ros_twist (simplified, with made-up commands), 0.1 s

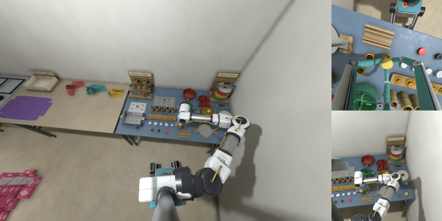R 498 -186 75, 0 1 -100, 41 91 1, 29, tips 0 -20 198, 19 12 199, -17 11 199. Base. Head -4 59. Camera 60 -13 1101, 51 -3 -86, -7 -100 0

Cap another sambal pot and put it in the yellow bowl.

twist: {linear: {x: 0.001, y: -0.018, z: -0.093}, angular: {x: 0.01, y: -0.08, z: 0.00}}
gripper: {position: 0.031}
thumb: {thumb_x: 0.000, thumb_y: 0.000, thumb_z: 0.000}
index: {index_x: 0.000, index_y: 0.000, index_z: 0.000}
middle: {middle_x: 0.000, middle_y: 0.000, middle_z: 0.000}
cmd_vel: {linear: {x: 0.000, y: 0.000}, angular: {z: 0.00}}
head: {pan: 0.00, tilt: 0.00}
